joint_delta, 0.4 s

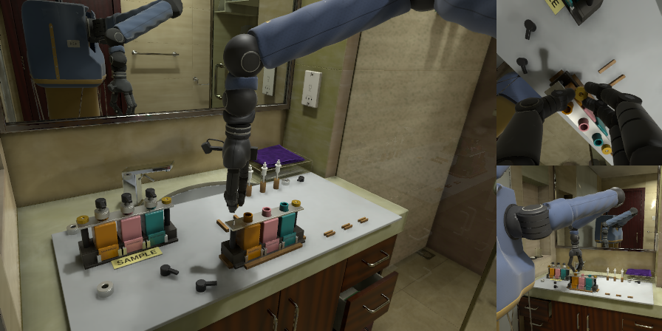R joints 113 38 -126 109 -64 8 -153, 742 -250 956, 3 -2 -100, 64 -76 3, 13, tips 0 -19 176, 15 18 178, -15 17 178. Torso joints 733. Base. Camera 192 242 1348, 67 -65 -37, -68 -73 6

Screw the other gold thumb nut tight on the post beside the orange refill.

R522487498559508501400487t500509496i500493498m500491497 B500500500
